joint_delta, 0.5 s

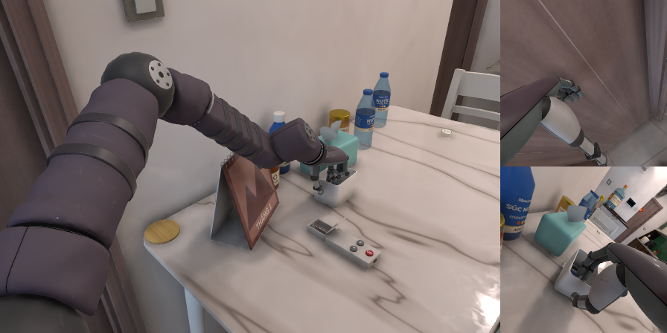R joints 28 54 -51 80 -7 -3 45, 370 -871 64, 3 -20 -98, 17 -96 20, 33, tips 15 18 139, 24 66 141, 6 66 140, -9 32 70, -22 32 62. L joints -19 18 19 109 119 -48 -111, 489 -34 293, 0 0 -100, -100 0 0, 114, tips 15 24 137, 21 -109 141, 4 -109 141, -13 -110 136, -28 -111 118. Torso joints 496. Camera -197 -266 610, 72 -47 -51, -57 -82 -5

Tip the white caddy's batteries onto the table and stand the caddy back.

R506522499492511491506491t500505500i500495500m500495500r500500500l500500499
